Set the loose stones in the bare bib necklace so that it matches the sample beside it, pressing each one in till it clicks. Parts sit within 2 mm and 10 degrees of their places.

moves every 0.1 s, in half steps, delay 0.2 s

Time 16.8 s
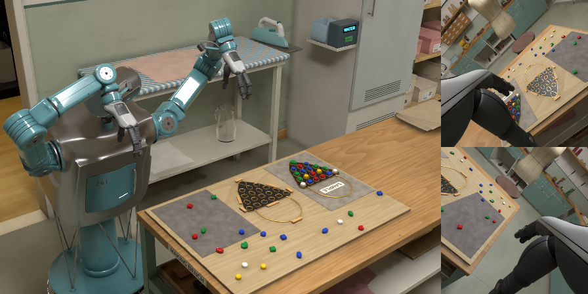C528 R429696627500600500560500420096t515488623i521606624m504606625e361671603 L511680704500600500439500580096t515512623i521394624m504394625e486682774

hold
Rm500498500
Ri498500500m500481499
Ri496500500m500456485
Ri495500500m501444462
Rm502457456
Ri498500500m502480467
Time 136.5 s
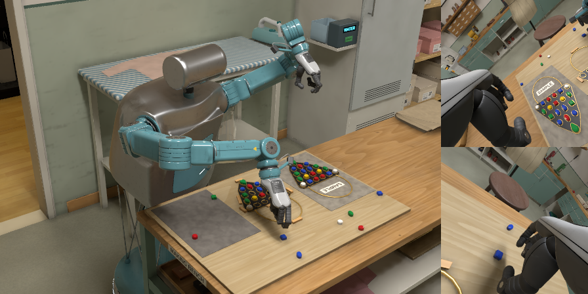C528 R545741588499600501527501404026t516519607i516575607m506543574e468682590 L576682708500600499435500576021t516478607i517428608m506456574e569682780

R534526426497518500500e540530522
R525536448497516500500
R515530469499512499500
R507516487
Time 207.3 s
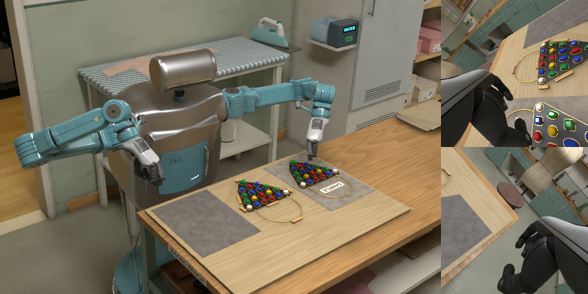C528 R449705586500600500573500431021t517521607i517572608m506544574e364687602 L577727669500600500524500597024t516481607i516426608m506457574e579700759

done
